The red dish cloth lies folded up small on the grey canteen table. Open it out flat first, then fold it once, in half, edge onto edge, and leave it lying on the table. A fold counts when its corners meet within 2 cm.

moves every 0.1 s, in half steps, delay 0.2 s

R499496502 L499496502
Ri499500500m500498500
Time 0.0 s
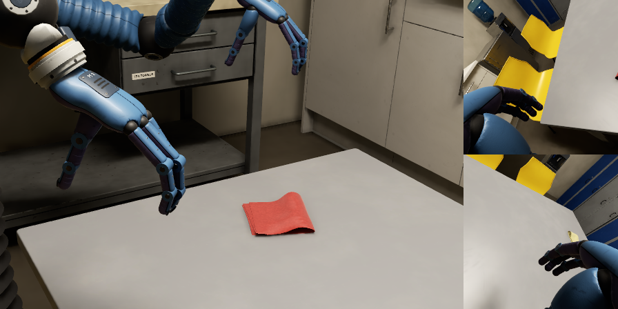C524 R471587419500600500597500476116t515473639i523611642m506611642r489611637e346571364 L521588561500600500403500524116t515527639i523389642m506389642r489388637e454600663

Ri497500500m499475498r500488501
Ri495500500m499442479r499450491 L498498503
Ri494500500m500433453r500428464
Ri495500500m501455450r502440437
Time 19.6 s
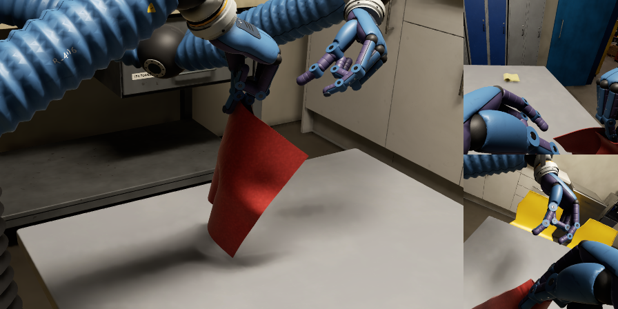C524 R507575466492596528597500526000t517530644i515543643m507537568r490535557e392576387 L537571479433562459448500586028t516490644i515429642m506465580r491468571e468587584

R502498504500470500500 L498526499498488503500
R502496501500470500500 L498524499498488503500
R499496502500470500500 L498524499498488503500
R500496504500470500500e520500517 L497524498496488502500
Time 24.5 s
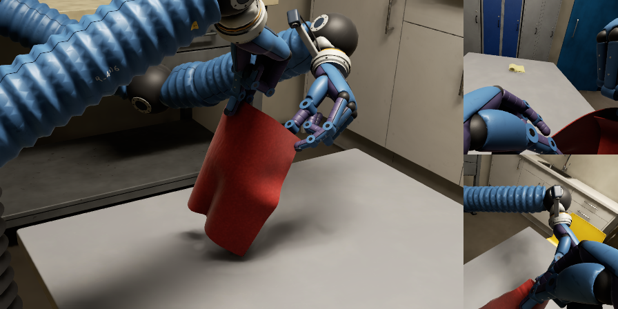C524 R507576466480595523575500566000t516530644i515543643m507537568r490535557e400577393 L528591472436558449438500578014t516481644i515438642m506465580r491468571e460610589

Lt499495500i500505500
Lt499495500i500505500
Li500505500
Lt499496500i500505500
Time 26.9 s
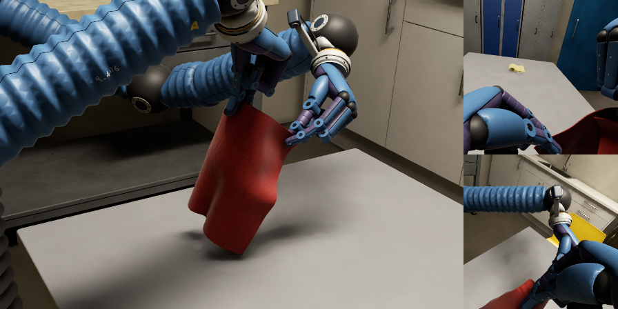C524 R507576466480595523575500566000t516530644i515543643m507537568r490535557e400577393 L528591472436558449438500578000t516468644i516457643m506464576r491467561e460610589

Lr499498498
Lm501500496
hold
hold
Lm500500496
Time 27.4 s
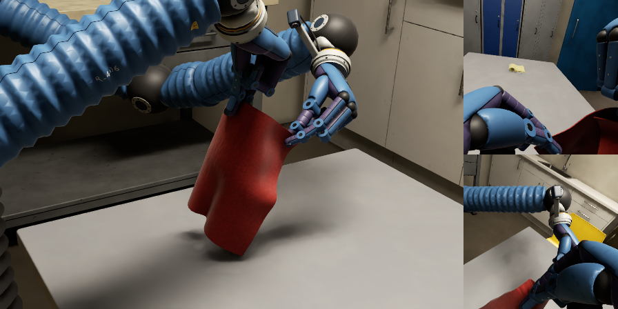C524 R507575466480595523575500566000t516530644i515543643m507537568r490535557e400577393 L528591472436558449438500578000t516468644i516457643m507464575r490464558e460610589

R496496502496490495500 L494492501502498497500
R490496501489474488500 L490484501505494492500
R487496499485460483500 L486478503508492486500
R483496497485456483500 L486476503511492486500m500500496
R483498497487456483500e506498506 L486478503513492487500
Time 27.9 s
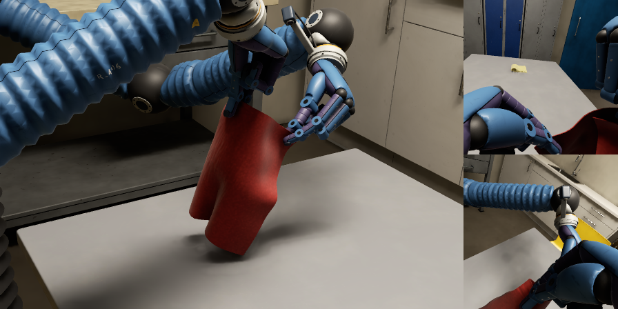C524 R506576465483597516567499575000t516530644i515543643m507537568r490535557e400577394 L527590472440562449436500577000t516468644i516458643m506464574r490464558e460610590

R483498497488456481500e501502503 L487478501512492489500
R482498496490454478500e500504500 L486478500510492487500m501500496
R482500496492454479500t502532495 L485478502511492486500
R483498494493456477500i506471482 L486478503513492487500
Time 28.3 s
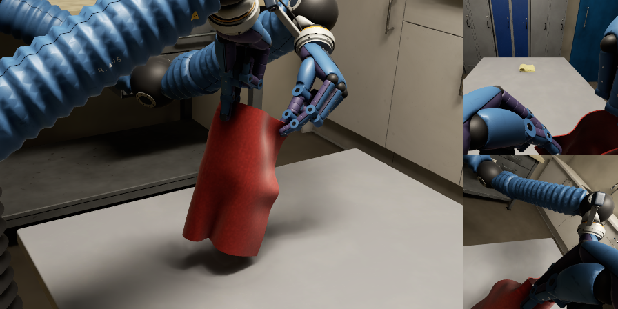C524 R504576463495600503539500592000t515531644i516543643m506537568r490535557e401576394 L525586472449571452431500573000t517468644i516457643m506463573r490464558e462608593

R483496494495456478500 L487476501513492487500m500500496
R481498493498456477500 L486478500512490489500
R481502493499456478500 L486480500512490489500
R482500491502456478500 L486478500514492490500
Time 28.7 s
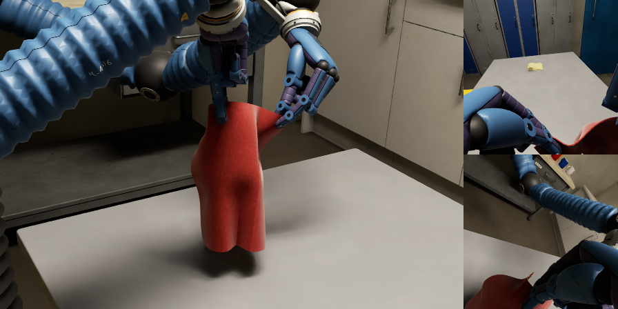C524 R501577461514599500503500600000t514531644i515542643m506538568r490535557e398578392 L523583472460581457426500568000t517468644i515457643m506463571r490464558e464604596

R484500492503456476500 L486478500515492488500m500500496
R485500493502466482500 L487482501511494490500
R492498497501482491500
L498494503m501499496
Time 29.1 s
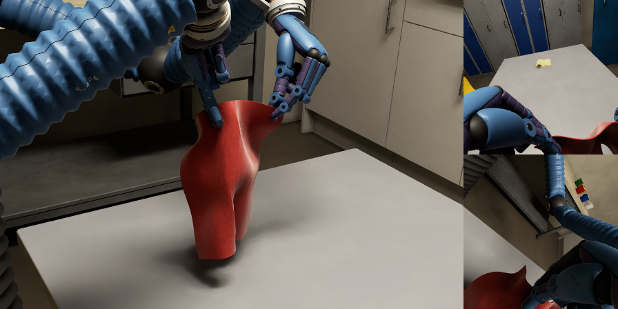C524 R498577459528596508474500597000t513531644i515542642m506538568r490535557e395582391 L521580472469587462423500563000t517468644i515457643m506463570r490464558e466600597

hold
Lm500500497
hold
Lm500500497
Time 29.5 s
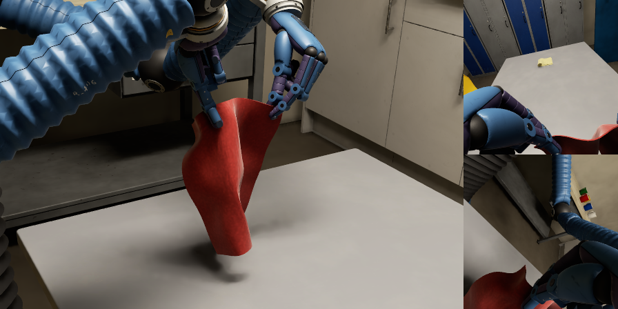C524 R498577459529595508472500596000t513531644i515542642m506538568r490535557e395583391 L521579473470588463423500563000t517468644i515457643m507463569r490464558e466600597

hold
hold
hold
hold
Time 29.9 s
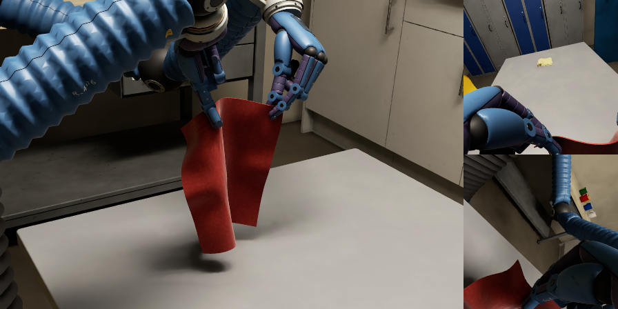C524 R498577459529595508472500596000t513531644i515542642m506538568r490535557e395583391 L521579472470588463423500563000t517468644i515457643m506463568r490464558e466600597

hold
hold
hold
hold
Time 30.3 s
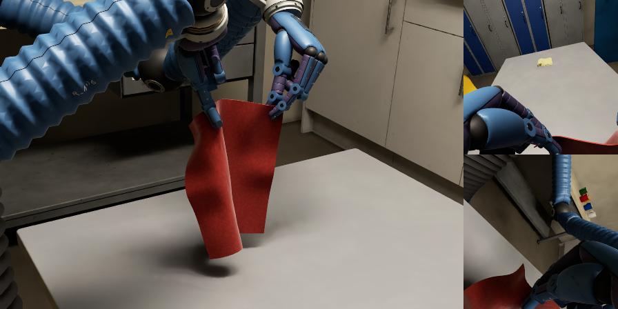C524 R498577459529595508472500596000t513531644i515542642m506538568r490535557e395583391 L521579472469588463423500563000t517468644i515457643m506463568r490464558e466600597

hold
hold
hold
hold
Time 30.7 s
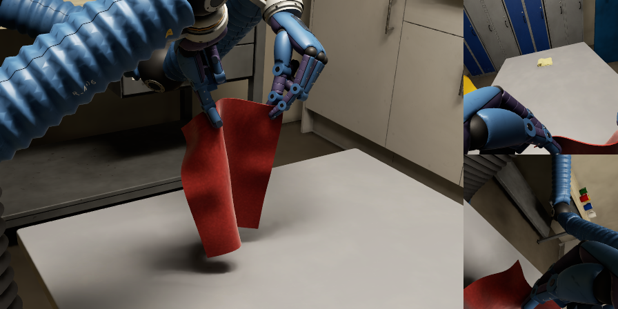C524 R498577459529595508472500596000t513531644i515542642m506538568r490535557e395583391 L521579472469588463423500563000t517468644i515457643m506463568r490464558e466600597

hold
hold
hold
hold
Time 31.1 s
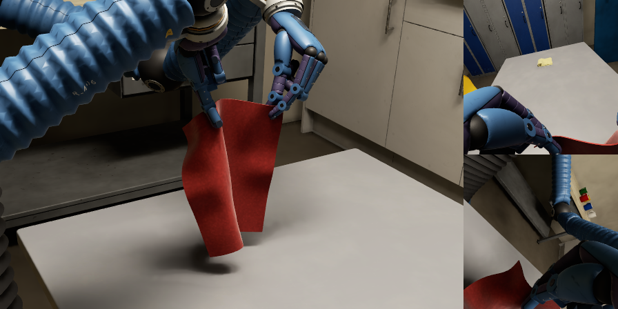C524 R498577459529595508472500596000t513531644i515542642m506538568r490535557e395583391 L521579472469588463423500563000t517468644i515457643m506463568r490464558e466600597

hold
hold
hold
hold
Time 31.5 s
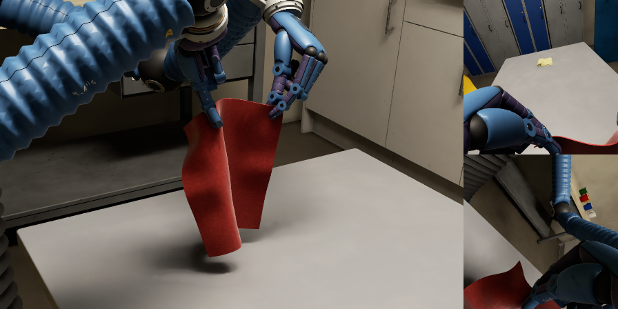C524 R498577459529595508472500596000t513531644i515542642m506538568r490535557e395583391 L521579472469588463423500563000t517468644i515457643m506463568r490464558e466600597

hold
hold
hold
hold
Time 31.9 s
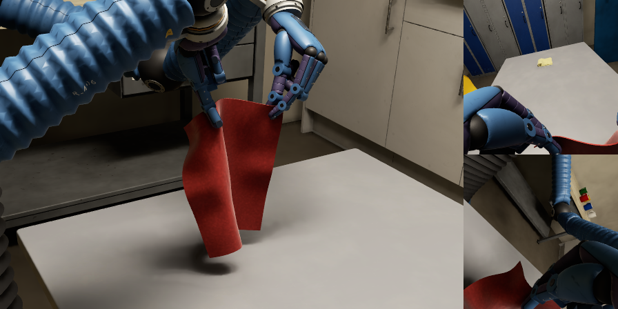C524 R498577459529595508472500596000t513531644i515542642m506538568r490535557e395583391 L521579472469588463423500563000t517468644i515457643m506463568r490464558e466600597

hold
R498498503t503528496i505474484
R498500503t503521498i504480489r500501500
Rt502516499i503484492e502498501
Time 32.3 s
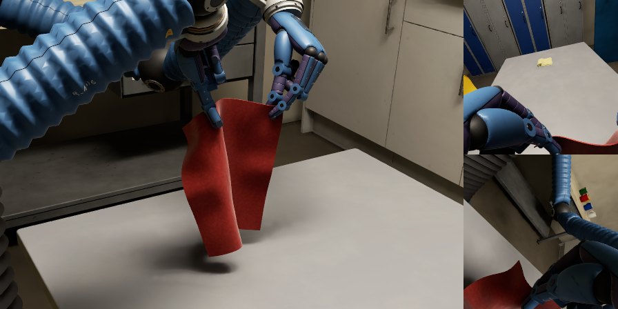C524 R498577459529595508472500596000t513531644i516542643m506538568r490535557e395583391 L521579472469588463423500563000t517468644i515457643m506463568r490464558e466600597

R499500502t502512500i502486494
R499500502t502510500i502489495
R496504502t502509500i502490496
R488502497t502508500i502492496r500499500
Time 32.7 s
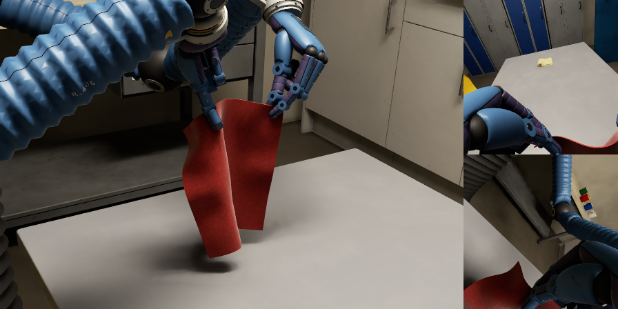C524 R498578459529595508472500596000t513530644i515542643m506537568r490536557e395582391 L521579473470588463423500563000t517468644i515457643m506463568r490464558e466599597

R478498491t502507500m501499499r500499501
R471496486i501492496m501499500r500499502
R471496486t501506500i500492497m501499501r501499503
R472496485i501492497m500499501
